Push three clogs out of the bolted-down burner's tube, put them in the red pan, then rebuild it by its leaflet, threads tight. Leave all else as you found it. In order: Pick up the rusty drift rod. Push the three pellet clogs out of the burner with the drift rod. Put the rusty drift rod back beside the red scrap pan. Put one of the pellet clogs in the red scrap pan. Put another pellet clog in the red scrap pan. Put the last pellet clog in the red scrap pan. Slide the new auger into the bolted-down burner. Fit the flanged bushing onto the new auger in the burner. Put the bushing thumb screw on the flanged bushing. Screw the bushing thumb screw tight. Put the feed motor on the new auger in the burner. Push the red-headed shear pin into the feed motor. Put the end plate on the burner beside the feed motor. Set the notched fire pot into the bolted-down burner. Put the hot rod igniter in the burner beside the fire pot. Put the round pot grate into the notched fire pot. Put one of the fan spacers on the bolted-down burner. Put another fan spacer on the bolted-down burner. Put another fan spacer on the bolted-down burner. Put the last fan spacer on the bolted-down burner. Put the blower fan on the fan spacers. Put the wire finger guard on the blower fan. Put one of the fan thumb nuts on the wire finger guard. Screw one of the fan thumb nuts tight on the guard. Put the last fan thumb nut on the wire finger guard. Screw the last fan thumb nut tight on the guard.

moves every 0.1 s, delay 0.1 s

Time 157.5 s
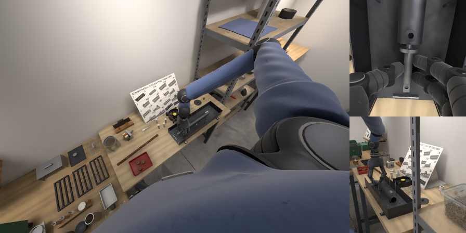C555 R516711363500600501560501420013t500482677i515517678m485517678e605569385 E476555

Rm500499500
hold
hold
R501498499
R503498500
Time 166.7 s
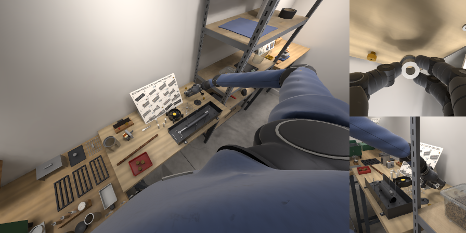C555 R535706468443566549438505422017t500481677i515520678m485520677e643587356 E476555

R510507491511523517500
R506512493508516512500
R503512496505509507500
R501508497
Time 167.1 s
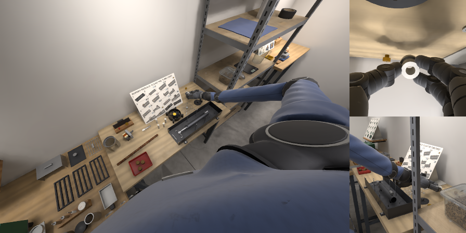C555 R538710466447550569420500439017t500481677i515520678m485520677e645596350 E476555

R500502498
hold
hold
R500499498
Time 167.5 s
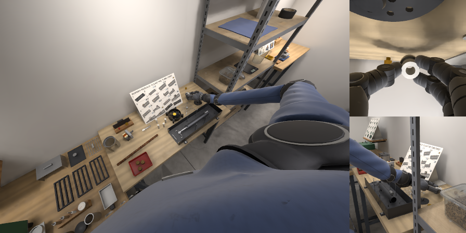C555 R538711466448549570420500440017t500481677i515520678m485520677e645597350 E476555

R499500499
R499501499
R500502499
R500502499
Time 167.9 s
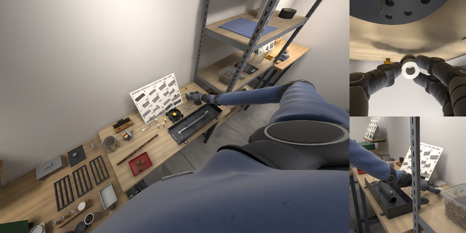C555 R538713466448549570420500440017t500481677i515520678m485520677e645598350 E476555

R499501499
R499501499
R499501499
R499502499
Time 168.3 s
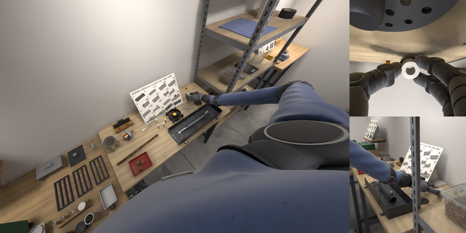C555 R538714466448548570420500440017t500481677i515520678m485520677e644599350 E476555

R499498498
hold
R499497499
hold
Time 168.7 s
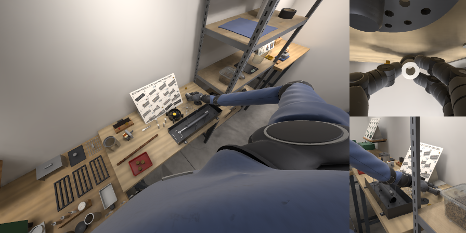C555 R538714466448549570420500440016t500481677i515520678m485520677e644599350 E476555

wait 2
Rt500506498i500494498m500496499
Rt500505498i500495498m500497499
Rt500502500i500498500m500499500
Rt500499500i500501500m500501500
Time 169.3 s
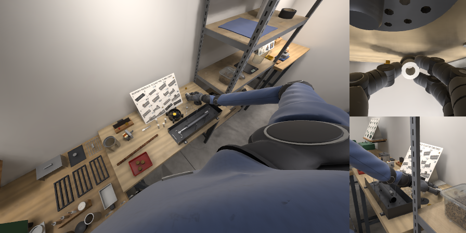C555 R538714466448549570420500440017t500481677i515520678m485520677e644599350 E476555

Rt500498500i500502500m500502500
Rt500497500i500503500m500503500
Rt500496500i500504500m500504500
Rt500490500i500509500m500510500
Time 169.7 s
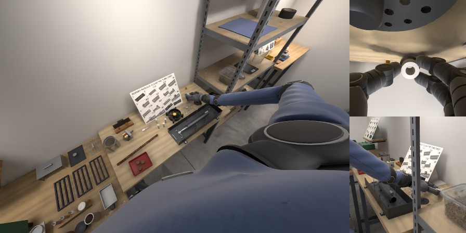C555 R538714466448549570420500440023t500477677i515523679m485523678e644599350 E476555

Ri500507499m500507500
Rm500504500
Ri500501500
hold
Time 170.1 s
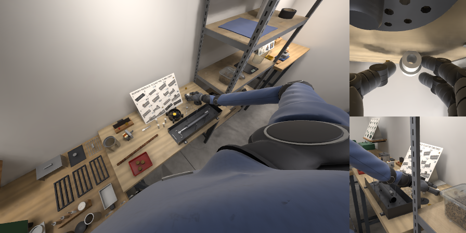C555 R538714466448549570420500440038t500469677i515530678m485530678e644599350 E476555

hold
R500488499
R499478499499500499500t500496500i500504500m500504501
R498475501493501495500t500494500i500506500m500506501
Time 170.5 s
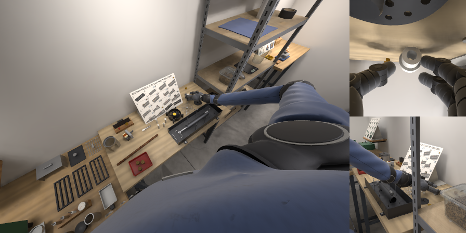C555 R538709466448549570420500440039t500468677i515530678m485530678e646596349 E476555

R496477502486502490500
R495483504481503487500m500503500
R496489504479503485500
R495493504478503484500
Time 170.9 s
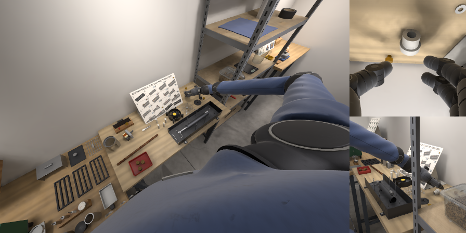C555 R537704468460572557418499443050t500463677i515535678m485535678e644588355 E476555

R495492505477504484500e460489538
R496492505476504484500e449491543
R496492506475504484500e439493545
R495493506475504484500e428494547
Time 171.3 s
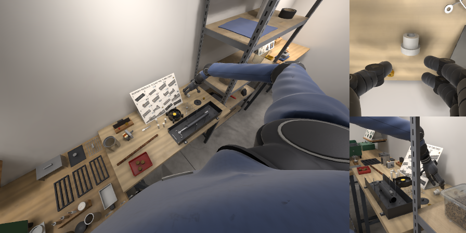C555 R536703469479593532415499448050t500463677i515536678m485535678e627584370 E476555

R494493505476504484500
R494493504478504485500
R496494502483503488500
R497495500491502493500
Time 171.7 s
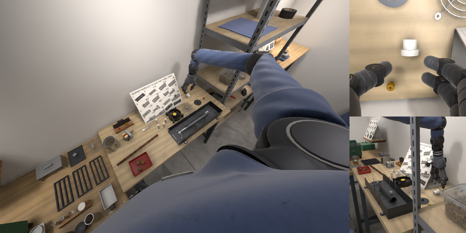C555 R535701470497600503412499452050t500463677i515536678m485535678e600581384 E476555

R500497498
hold
hold
R499508498499503500500
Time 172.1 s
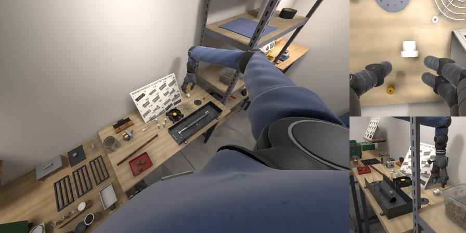C555 R535700470500600501412500453050t500463677i515536678m485535678e596581386 E476555

R498518497499505500500
R498523497500504499500
R500522497500503499500
R501519497
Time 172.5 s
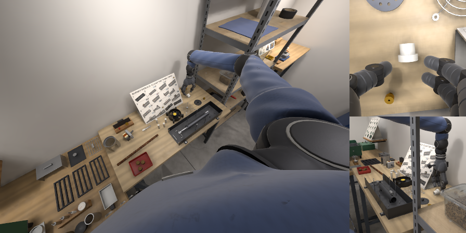C555 R535710470501600499409500458050t500463677i515536678m485535678e593586386 E476555

R500515497
R499508498
hold
hold
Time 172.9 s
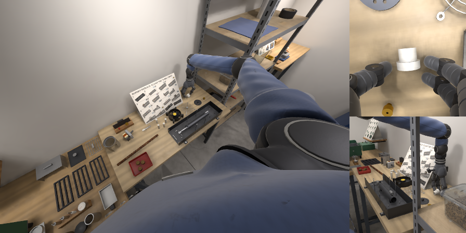C555 R535715470501600499409500458050t500463677i515536678m485535678e591588386 E476555

Rt500505500i500495500m500495500
Rt500513500i500487500m500488500
Rt500506499i500495499m500495499
Rt500503500i500497500m500497500
Rt500502499i500498499m500498499
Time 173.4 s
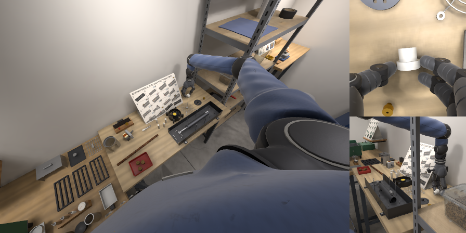C555 R535714470500600499409500458034t500471677i515527678m485527678e591588386 E476555

Rt500510497i500492498m500492498
Rt500503500i500497500m500497500
Rt500503499i500498499m500498499
Rt500509497i500491497m500495498
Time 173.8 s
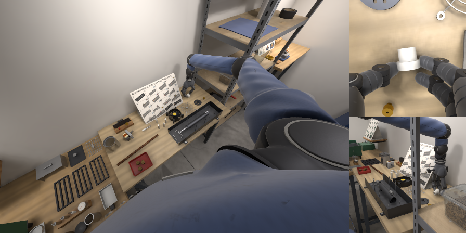C555 R535714470500600500409500458029t500474676i515527678m485523677e591588386 E476555

Rt500517493i500485495m500489496
Rt500515495i500486496m500490497
Ri500485496
Rt500511497i500483495m500498500
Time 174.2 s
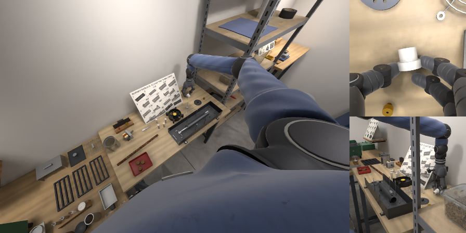C555 R535714470500600500409500458021t500478674i515528678m485514674e591588386 E476555

Rt500509498i500485496m500500501
Rt500508498i500486496m500502501
R500496498t500506498i500488497m500503501
R499486498t500504499i500489498m500504502
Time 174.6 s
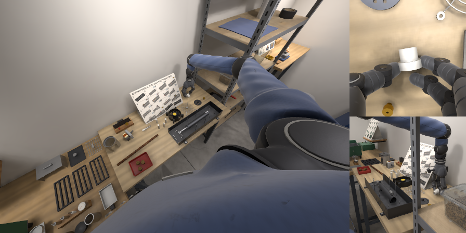C555 R535714470501600499409500458021t500478675i515528678m485514675e591588386 E476555

R499475497500499500500t500503499i500490498m500504502
R497468488500492500500t500503499
R497468477499485498500t500503499i500492497m500503500
R495476469498478497500t500503499i500493498m500502500
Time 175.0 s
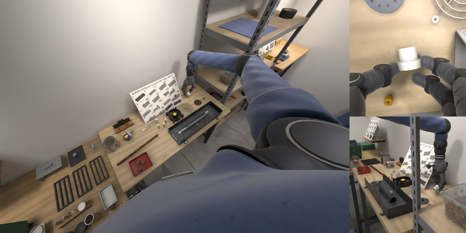C555 R535705466501600500413501451024t500476676i515527679m485518677e598582385 E476555

R493486465497474497500t500502499m500502500e505484502
R493494462497472497500t500504499i500492498e504480503
R493493462497472497500t500505498i500491497m500499500e504482502
R493493460497472497500t500507498i500490497e503481502
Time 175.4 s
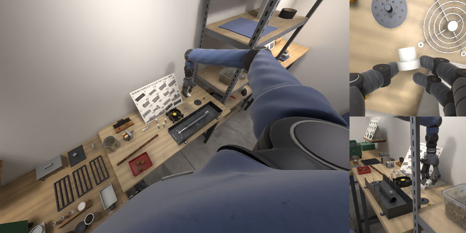C555 R532699452506600499437503422026t500475676i515527678m485520676e603574385 E476555

R491493458497473497500m500498500e500483503
R488494454498476497500t500507498e502487501
R485495449499480497500e498485503
R483495446499483498500e495485504
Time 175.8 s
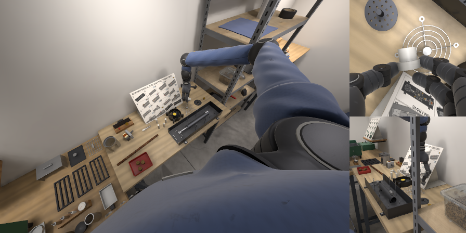C555 R528698434511599500470503405024t500476676i515526678m485518676e604567386 E476555

R481495444499485498500
R480496444499485498500t500506499e492493504
R480496444499486498500t500505499i500491498m500501500e485488507
R480495444500486498500e483491507
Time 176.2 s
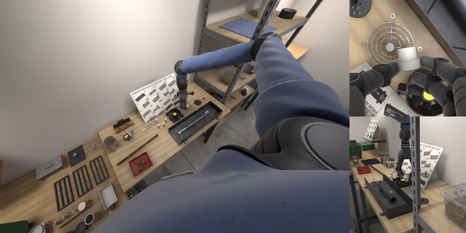C555 R520696411514599503494504400024t500475676i515526678m485518676e601561388 E476555

R480496444500486498500i500492498e481496507
R480496443499486498500t500504499i500493498e472489510
R480496444499486498500m500501500e467491510
R480495444500485498500e468497509
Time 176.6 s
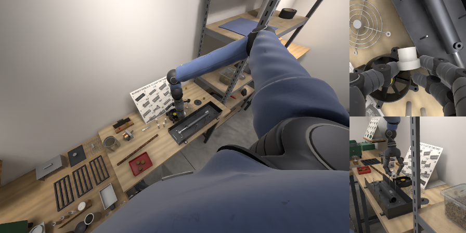C555 R512694388515599507515505401025t500475676i515526678m485519676e590557392 E476555

R480496443500485498500e465501509
R481497444499486498500t500504499e452493509
R481497446499486498500e446491508
R482505451500488498500
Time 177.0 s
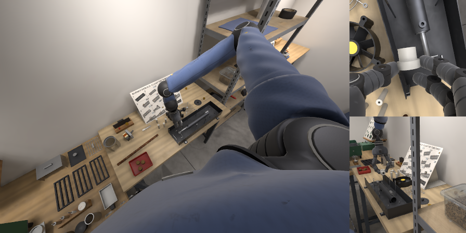C555 R504694364516598511536504407026t500475677i515526678m485520676e569555396 E476555

R486515459500490498500
R493526476499494499500
R498532492
R502531499
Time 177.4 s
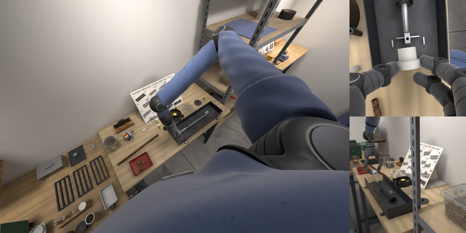C555 R500703351517598513547503412026t500475677i515526678m485520676e558566397 E476555

R502524501e502515498
R500512500e502507499
R499502499e504503499
hold
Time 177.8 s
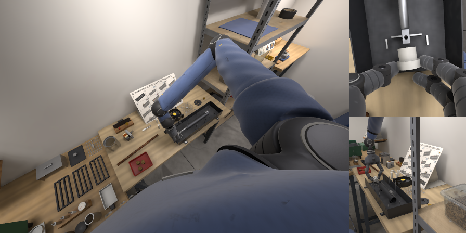C555 R500711351517598512547503412026t500475677i515526678m485520676e557570396 E476555

hold
hold
hold
R500499499
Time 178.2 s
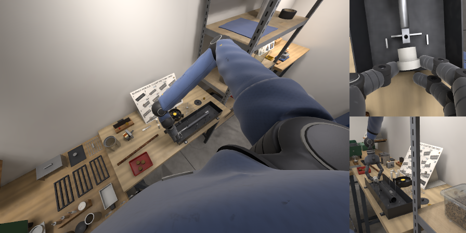C555 R500711351517598512547503412026t500475677i515526678m485520676e557570396 E476555

hold
hold
hold
R503500502502503499500
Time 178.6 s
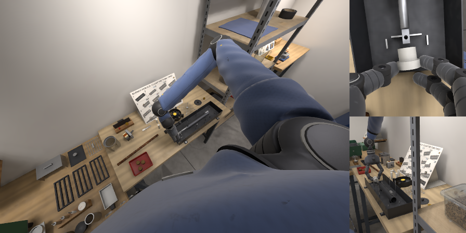C555 R500711351516598512547503412026t500475677i515526678m485520676e558570396 E476555

R507501505503505498500
R508500506501503499500
R508499506499501501500
R507498505
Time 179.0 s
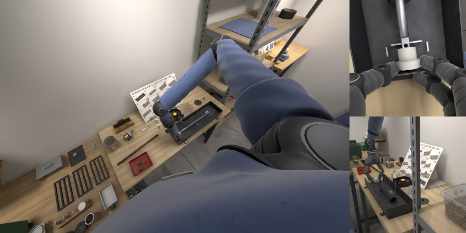C555 R504711354518598513543504410026t500475677i515526678m485520676e562569396 E476555

R506498503
R504497502
R503497502
R502498501
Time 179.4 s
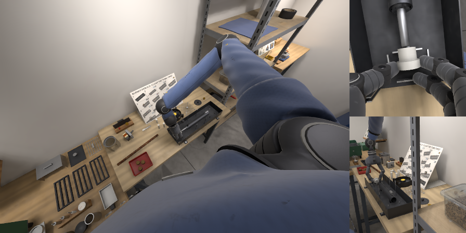C555 R506711356517598512543504410026t500475677i515526678m485520676e565569396 E476555

R502498500
R502498500
R502498501
R502498501
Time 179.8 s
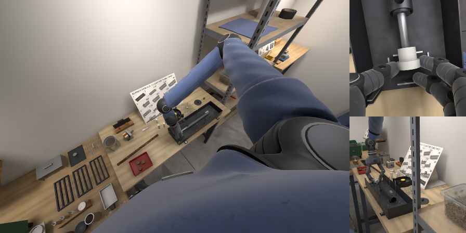C555 R507711357517598512543504410026t500475677i515526678m485520676e567568396 E476555

R502498501
R502499500
R503499501
R503499502
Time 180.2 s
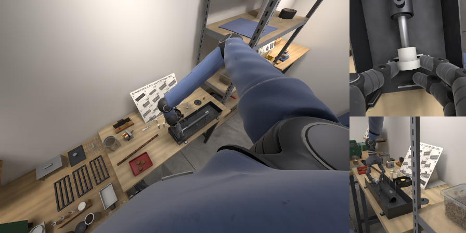C555 R508711357517598512543504410026t500475677i515526678m485520676e568568395 E476555

R504500502501500499500
R507500504503500497500
R510499507504500495500
R511499508505500494500
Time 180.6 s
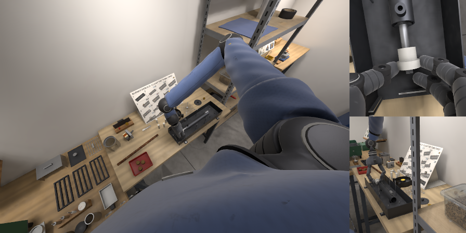C555 R511711360521597516543505410026t500475677i515526678m485520677e567568396 E476555

R511500507504500494500
R510499506503500496500e493498500
R508499505502500498500i500492498m500498500
R505499502
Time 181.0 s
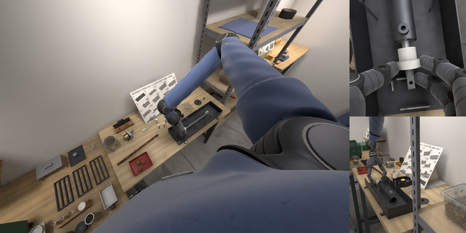C555 R516711363526594520544507410026t500475677i515526678m485521677e564567396 E476555

hold
Rm500499500
hold
Ri500494498m500501500
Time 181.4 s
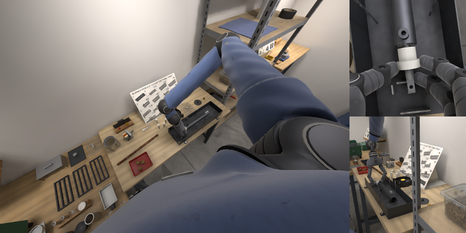C555 R516711363527594520544507410026t500475677i515526678m485520677e564567396 E476555

Rt500504499
R500498499
R501498500i500493498
R502498500
R502499500m500499500
